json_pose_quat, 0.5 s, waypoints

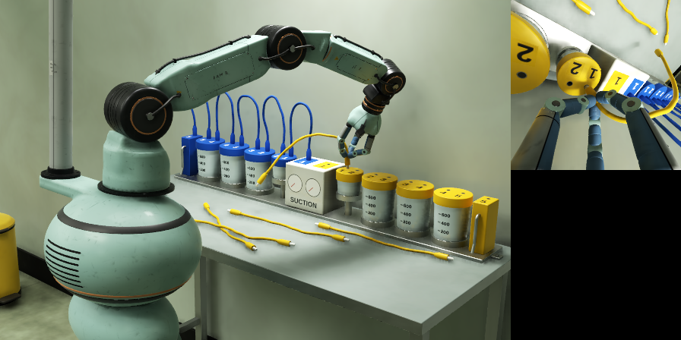R 650 -106 186, 1 45 -89, 7 89 45, 4, tips 0 -9 142, 11 2 146, -10 3 146. Base. Camera -983 -1177 676, 73 63 -27, 66 -75 0
{"arm": {"position": [0.650, -0.106, 0.186], "rotation": [0.002, -0.036, -0.972, -0.232], "gripper": 0.004, "thumb": [0.000, -0.009, 0.142], "index": [0.011, 0.002, 0.146], "middle": [-0.010, 0.003, 0.146]}, "base": [0.000, 0.000, 0.000]}

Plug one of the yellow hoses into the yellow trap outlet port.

{"arm": {"position": [0.651, -0.111, 0.180], "rotation": [0.021, -0.040, -0.960, -0.275], "gripper": 0.011, "thumb": [0.000, 0.002, 0.136], "index": [-0.016, -0.009, 0.127], "middle": [0.016, -0.009, 0.127]}}
